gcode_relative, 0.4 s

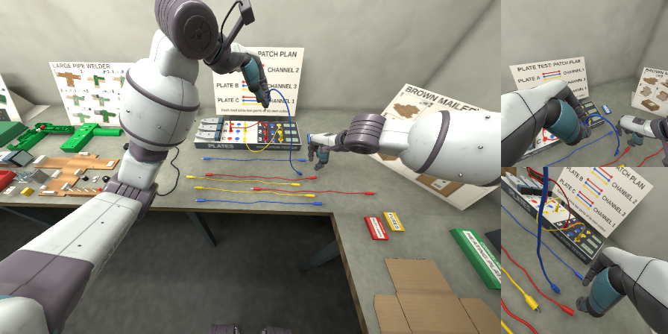R 670 -236 846, -3 -2 -100, 98 22 -4, 14, tips 21 34 153, 23 82 155, 8 54 93. L 679 -21 1104, -8 -51 -86, -99 13 2, 0, tips 21 -44 153, 24 -70 155, 9 -55 79. Base. Camera 222 3 1353, 63 3 -78, 4 -100 0

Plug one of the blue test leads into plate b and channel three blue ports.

T1 G91 G1 X-18.0 Y40.9 Z-26.7 A-4.4 B-4.9 C4.1 S14.1
T2 G91 G1 X0.9 Y-0.2 Z3.4
